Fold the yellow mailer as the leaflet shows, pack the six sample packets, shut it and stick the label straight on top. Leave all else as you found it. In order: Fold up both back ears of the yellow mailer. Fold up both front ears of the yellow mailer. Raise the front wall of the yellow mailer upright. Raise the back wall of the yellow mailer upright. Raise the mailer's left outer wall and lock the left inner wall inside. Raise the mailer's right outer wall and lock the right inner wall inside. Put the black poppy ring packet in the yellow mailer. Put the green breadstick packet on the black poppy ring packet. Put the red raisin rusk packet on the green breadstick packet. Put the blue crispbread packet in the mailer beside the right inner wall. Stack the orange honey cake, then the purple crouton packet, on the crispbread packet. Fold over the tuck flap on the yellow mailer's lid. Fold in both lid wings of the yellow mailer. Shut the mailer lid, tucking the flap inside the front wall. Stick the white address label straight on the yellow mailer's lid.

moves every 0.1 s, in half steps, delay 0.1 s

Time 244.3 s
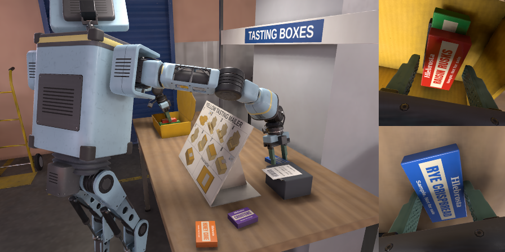C518 R594627505513597478587500549059e535533478 L461616645525596508469500595063e376539624

L500476500
R500496500 L500454500
R500470500 L500442500e493462510
R496444504500498500500 L494442497499498501506e490458510
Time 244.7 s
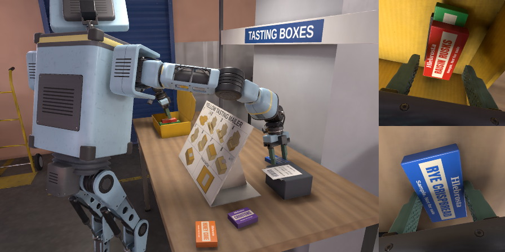C518 R594626505513597477587500549059e535532478 L461610646525596508469500595063e374536625

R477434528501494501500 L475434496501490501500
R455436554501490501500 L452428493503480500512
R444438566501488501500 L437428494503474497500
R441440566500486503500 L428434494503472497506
